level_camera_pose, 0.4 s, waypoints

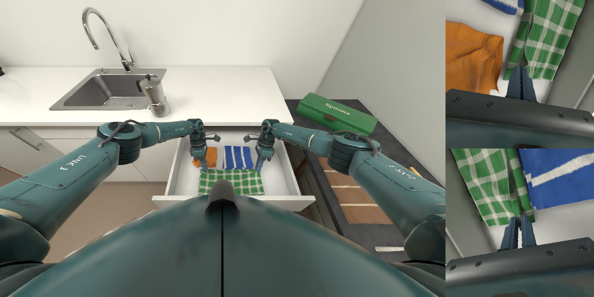R 168 612 367, -15 90 -42, 1 42 91, 8. L -84 609 366, 16 89 -42, 0 -43 -90, 2. Base. Head 0 52. Camera 1415, 0 78 62, 100 0 0
R542653342485590458501542591008 L479652342516589458500457410002 B500500500 E500500

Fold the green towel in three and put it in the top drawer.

R542653342485590458501543590024 L479652342516589457500457410024
